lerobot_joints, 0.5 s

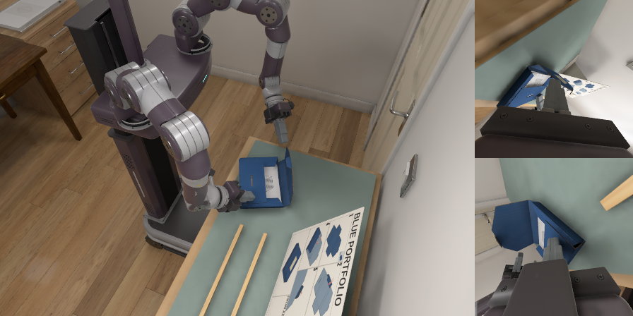R joints 30 60 27 103 -74 -55 77, 417 -192 52, 50 62 -61, -38 -47 -79, 0. L joints 2 49 40 98 -55 -64 -70, 455 41 102, 50 -72 -49, 61 -11 79, 0. Torso joints 846. Base. Camera 623 -752 1012, -25 57 -79, 93 37 -2
{"right_j1.pos": 30.0, "right_j2.pos": 60.4, "right_j3.pos": 26.7, "right_j4.pos": 103.4, "right_j5.pos": -73.6, "right_j6.pos": -54.9, "right_j7.pos": 77.2, "right_grip.pos": 0, "left_j1.pos": 2.4, "left_j2.pos": 48.6, "left_j3.pos": 39.6, "left_j4.pos": 98.3, "left_j5.pos": -54.8, "left_j6.pos": -64.4, "left_j7.pos": -70.4, "left_grip.pos": 0, "t1.pos": 846.4, "forward.pos": 0.0, "left.pos": 0.0, "turn_left.pos": 0.0}

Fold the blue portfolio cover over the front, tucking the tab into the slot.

{"right_j1.pos": 29.7, "right_j2.pos": 60.6, "right_j3.pos": 26.8, "right_j4.pos": 103.2, "right_j5.pos": -73.0, "right_j6.pos": -54.7, "right_j7.pos": 77.1, "right_grip.pos": 0, "left_j1.pos": 4.8, "left_j2.pos": 52.5, "left_j3.pos": 33.6, "left_j4.pos": 89.3, "left_j5.pos": -71.3, "left_j6.pos": -54.7, "left_j7.pos": -74.6, "left_grip.pos": 0, "t1.pos": 846.1, "forward.pos": 0.0, "left.pos": -0.1, "turn_left.pos": 0.0}
